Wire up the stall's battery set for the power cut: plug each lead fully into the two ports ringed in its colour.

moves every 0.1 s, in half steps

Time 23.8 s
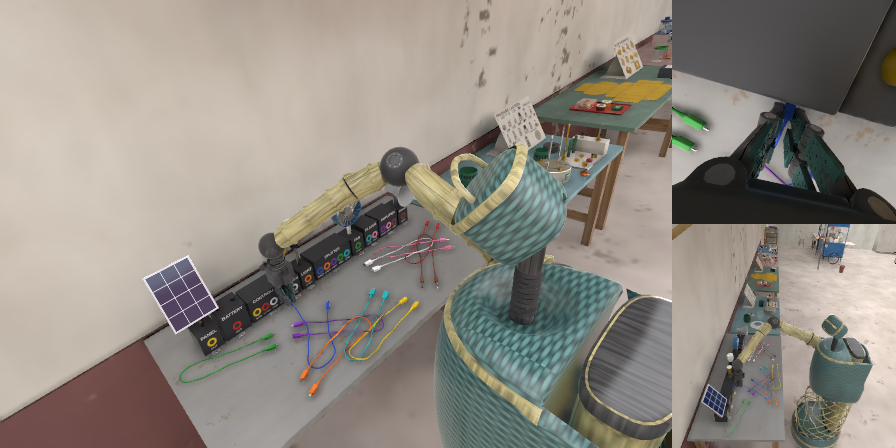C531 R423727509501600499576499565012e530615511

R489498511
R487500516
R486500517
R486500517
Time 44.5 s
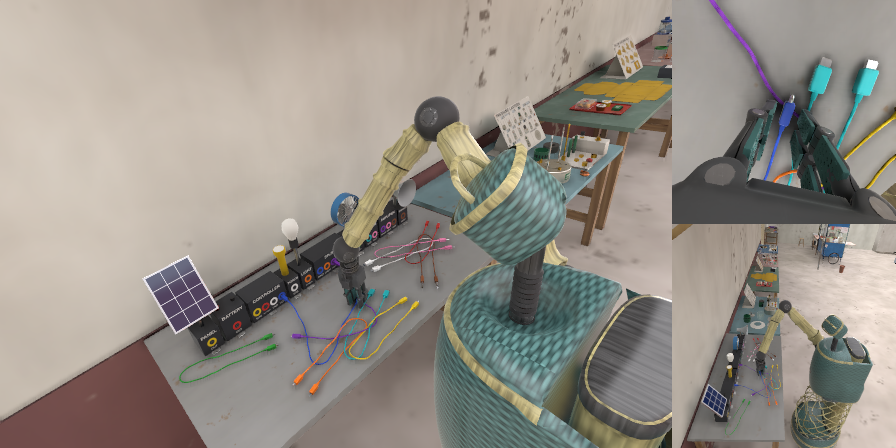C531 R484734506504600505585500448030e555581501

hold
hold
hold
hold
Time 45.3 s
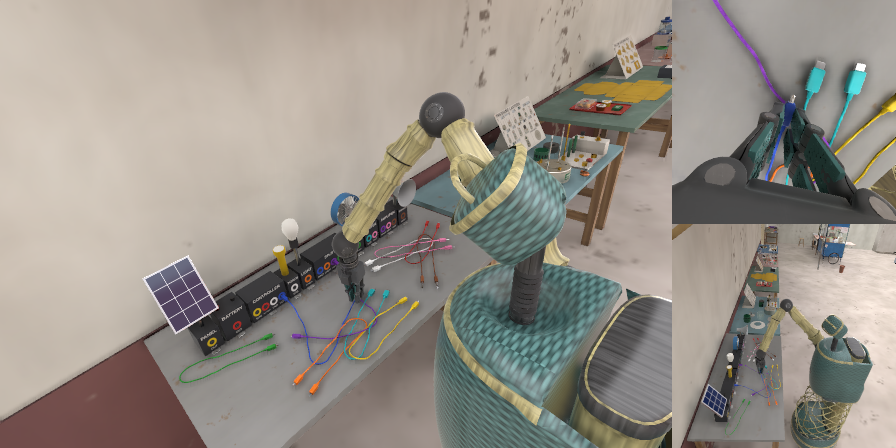C531 R484728506503600506585500448012e558578500

R499476499e517490500
R499490499e506496500
Re501500499
R500500500
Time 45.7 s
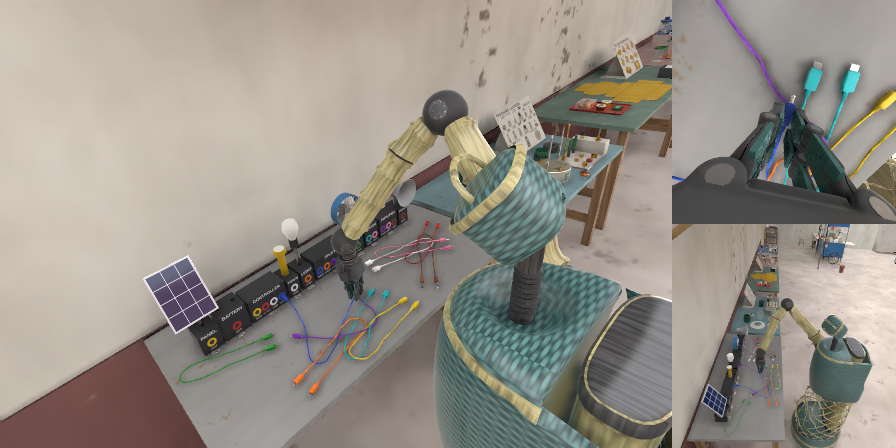C531 R484726506504600505585500448012e560577500

R500502500
R500514500
R500530500
R500536500e477516506
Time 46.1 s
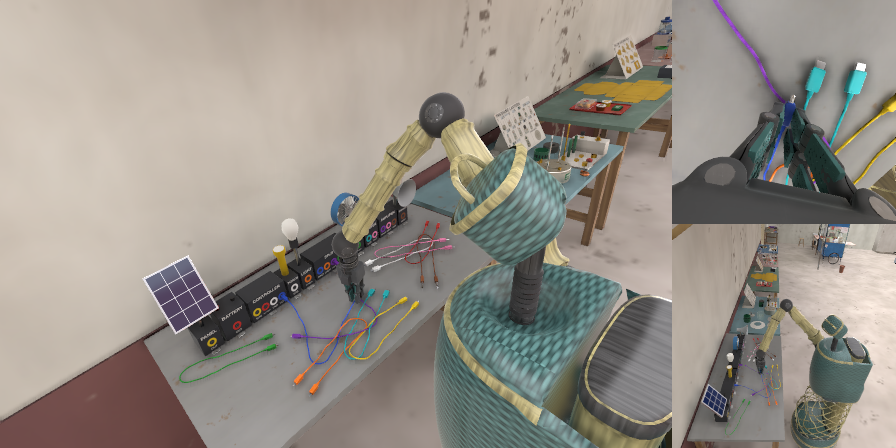C531 R484730506504600505585500448012e558578500

R500530500501500501518e480514506
R500518500
hold
hold
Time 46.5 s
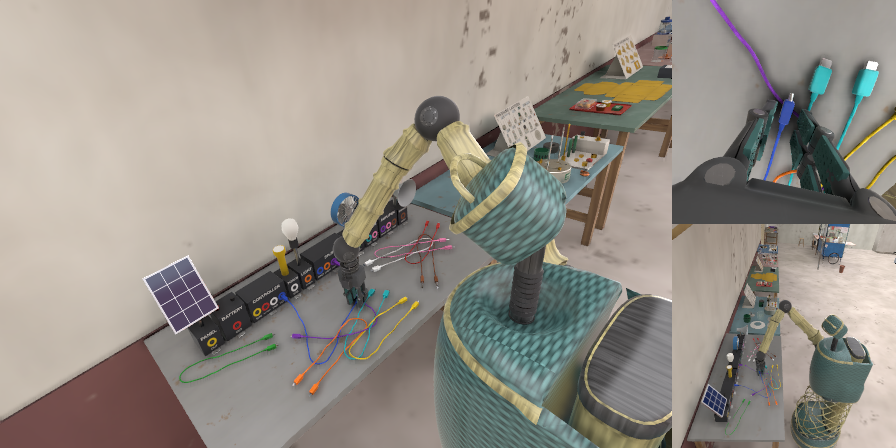C531 R484734506503600506585500448030e555580501

R500496500
R500486497497500500500
R500474497496500501500
R501468496494500503500
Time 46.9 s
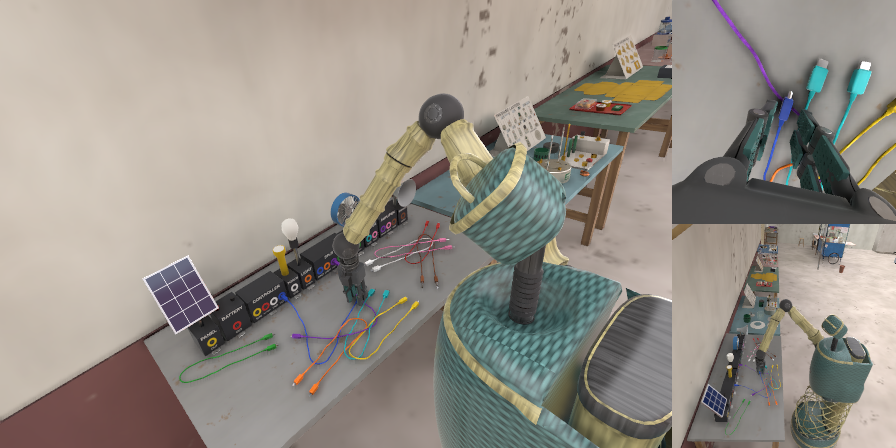C531 R484730506502600504585500448030e558579502

R500466492493500504500
R501472490e535496510
R501478490497500503500e527496507
R499486493
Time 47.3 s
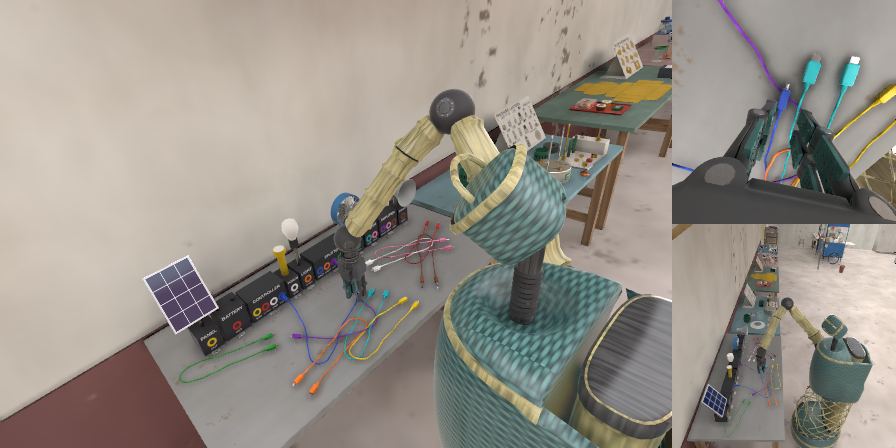C531 R484724504500600501585501448030e565578504

hold
hold
hold
R499508501
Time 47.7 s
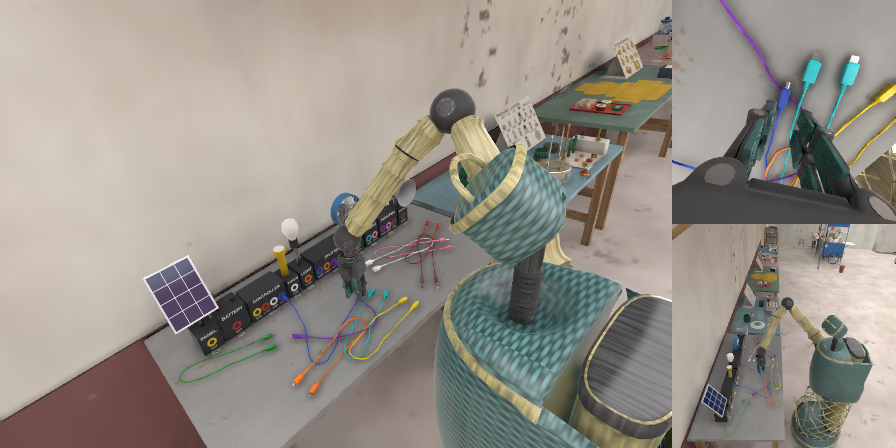C531 R484724504500600501585501448030e566578504

R496514504499500499500
R494520506
R494524506
R496526504
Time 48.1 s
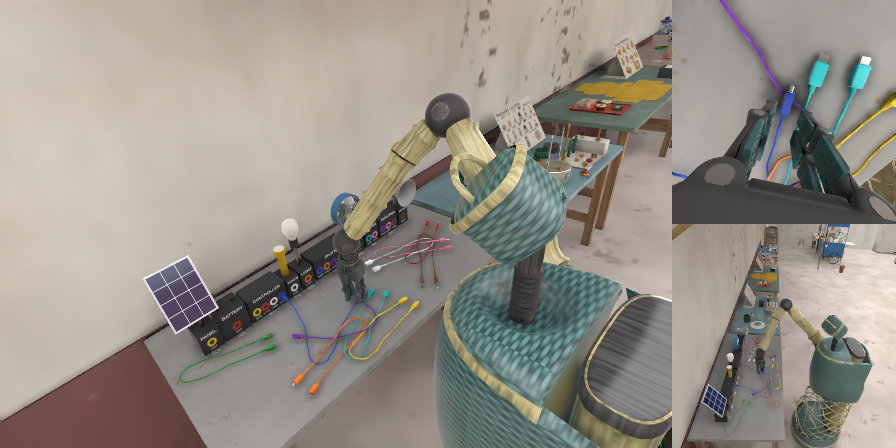C531 R483729505500600500585500448030e563580505

R499524501
R500522500e489512506
R500520500
R500514500
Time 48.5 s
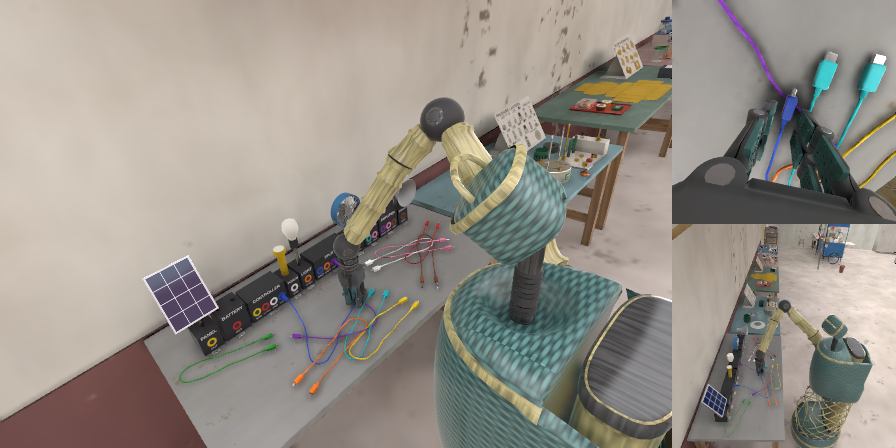C531 R483734505500600500585500448030e560583506

R500510500
hold
hold
hold
R500500500500500500470
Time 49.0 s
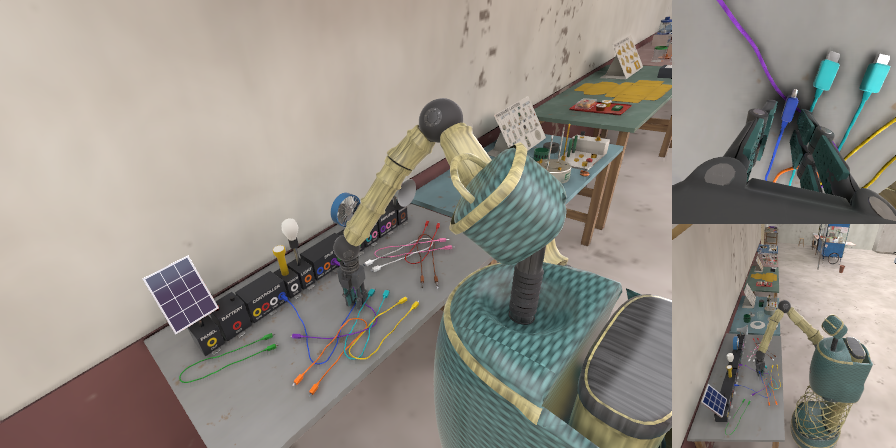C531 R483735505500600500585500448030e559583506

hold
hold
hold
hold
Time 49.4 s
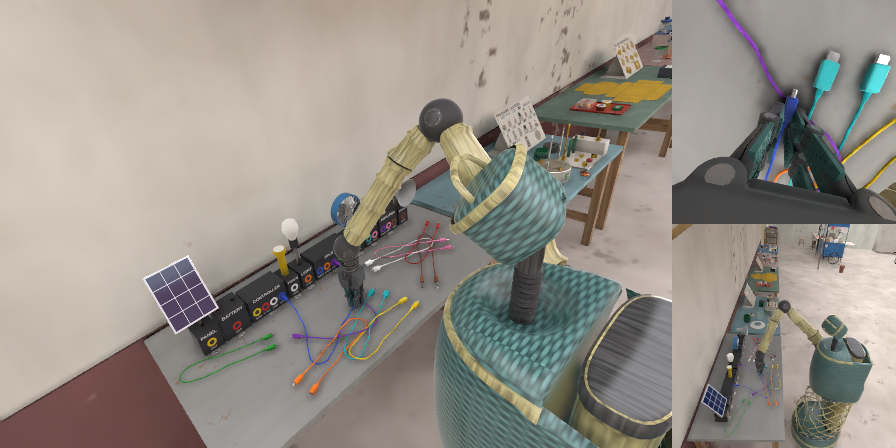C531 R483735505500600500585500448012e559584506

hold
hold
R500488497
R500476497501500501500
R500464500e525484497
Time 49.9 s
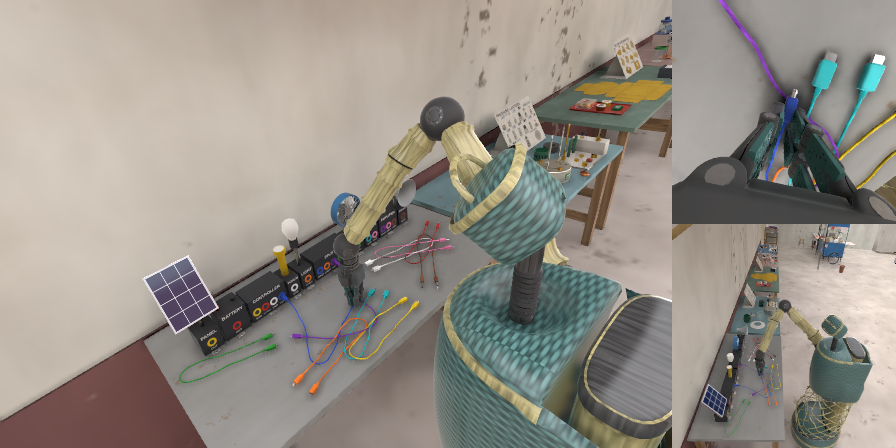C531 R483732505500600500585500448012e560582505

R500460500
R500474500
hold
hold
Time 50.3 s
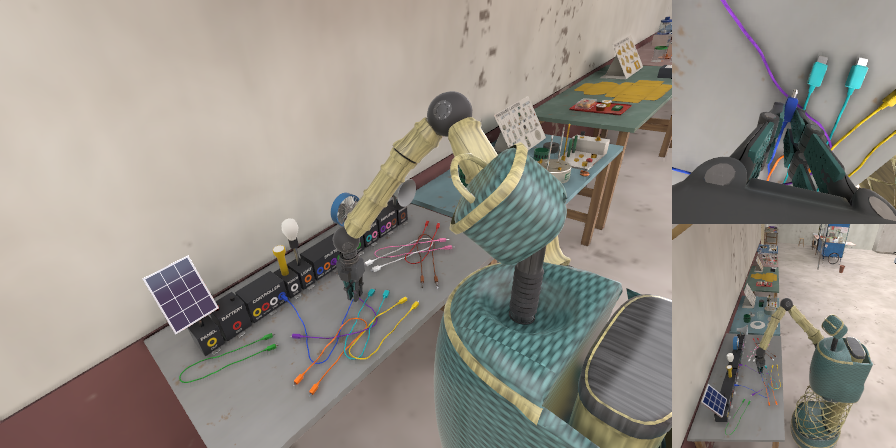C531 R483727505500600501585501448012e564579505

hold
R493488510499488501500
R482474521499474501500
R475466531499456499500
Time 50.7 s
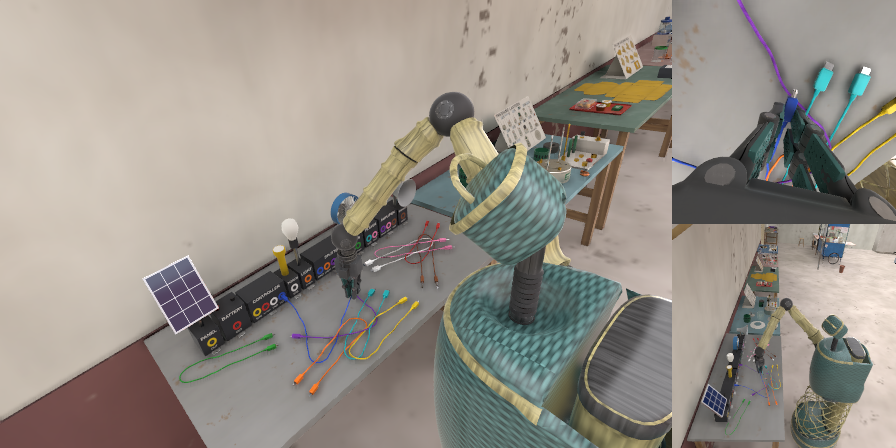C531 R481724507499600500590501456012e567581507

R468466538499440499500e530536541
R466474540500434500500e526544545
R466484540501432501500e516546541
R468494538501434501500e506546537
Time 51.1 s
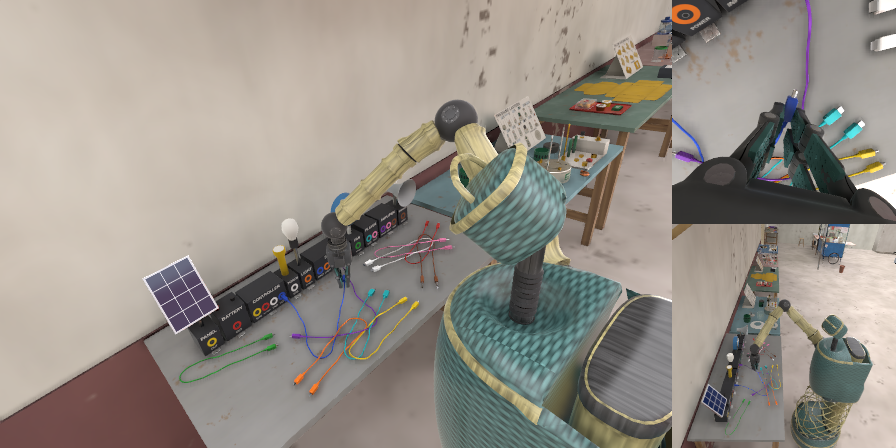C531 R475719515500600499600500497012e572590516

R469504537500436500500e499548535
R466514540500436500500e492554534
R465524544500438500500e486558531
R464532551500448500500e480558528
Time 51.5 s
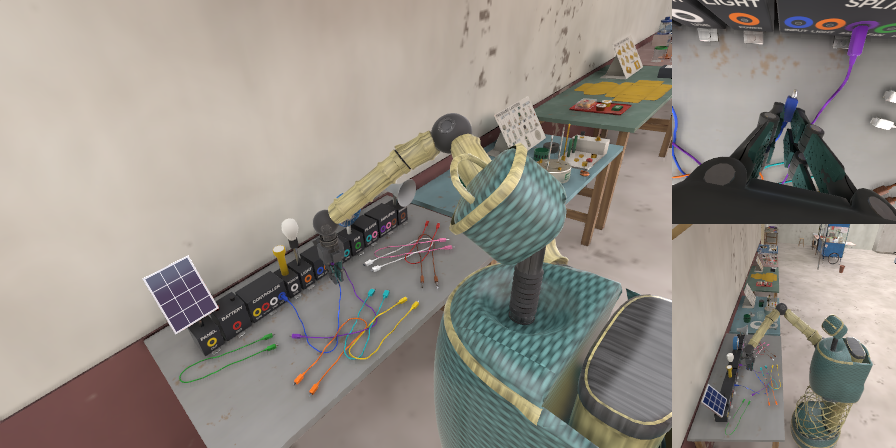C531 R467721525500600499587500550012e570602524

R465534558501462501500e479554524
R475526548501480501500e485538516
R487516533e489522509
R494504514
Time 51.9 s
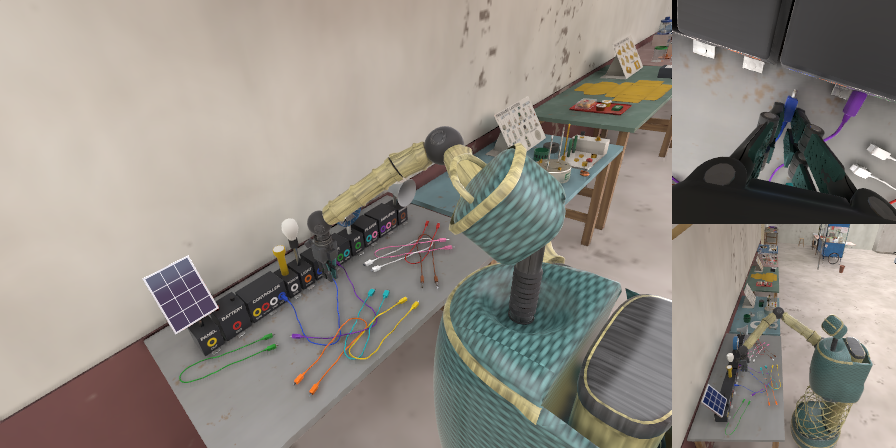C531 R461727536500600499576500565012e566611528

R499500501501500501500
hold
R500500500
hold
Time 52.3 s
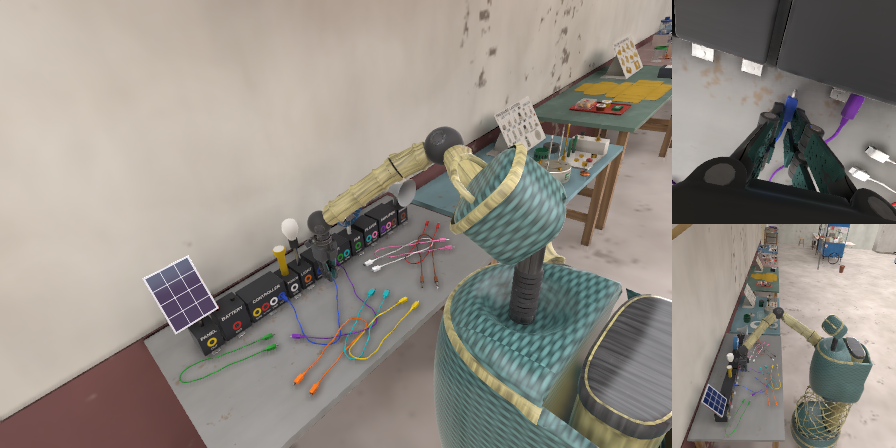C531 R461727536499600500576501565012e566611528

R497500503
R494500506
R492502506
R490502507
